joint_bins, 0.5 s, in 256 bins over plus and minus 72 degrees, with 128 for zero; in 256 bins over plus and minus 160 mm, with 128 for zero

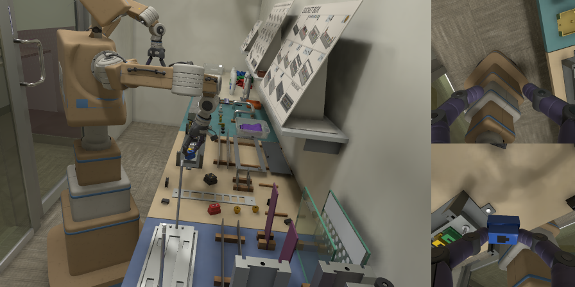R joints 109 61 -116 113 -70 17 -62, 316 -334 101, -12 24 -96, -91 -40 1, 28, tips 0 -23 145, 0 22 146. L joints 145 29 -123 115 -68 40 -54, 346 235 283, 0 0 -100, 71 -70 0, 45, tips 0 31 146, 0 -31 146. Torso joints 473. Base. Camera -169 -1300 627, 48 78 -40, 87 -48 12

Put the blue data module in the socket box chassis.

121 105 138 132 141 109 212 27 128 128 128 128 128 128 128 128 128 128 128 128 128 91 128 128 128 128 128 128 128 128 128 128
